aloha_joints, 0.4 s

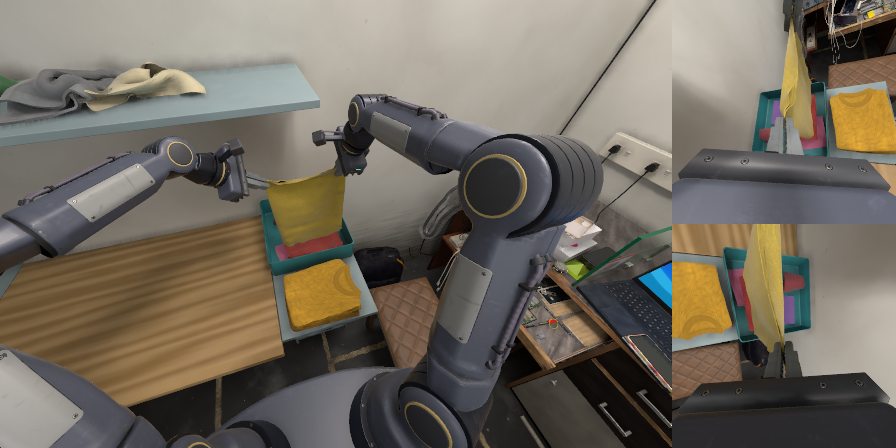R joints -24 24 -21 79 -5 52 91, 597 -187 1173, 46 15 -87, 88 2 47, 3. L joints 15 37 47 80 -19 44 -75, 592 18 1174, 37 -64 -67, -88 -2 -47, 2. Torso joints 557. Base. Camera 50 -22 1570, 65 -19 -73, -28 -96 0
[0.266, 0.639, 0.827, 1.398, -0.324, 0.768, -1.307, 0.02, -0.416, 0.412, -0.360, 1.372, -0.093, 0.913, 1.587, 0.03, 0.557, 0.000, 0.000, 0.000]

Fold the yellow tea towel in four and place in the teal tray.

[0.201, 0.688, 0.736, 1.378, -0.378, 0.789, -1.241, 0.02, -0.370, 0.490, -0.352, 1.360, -0.058, 0.911, 1.563, 0.05, 0.557, 0.000, 0.000, 0.000]
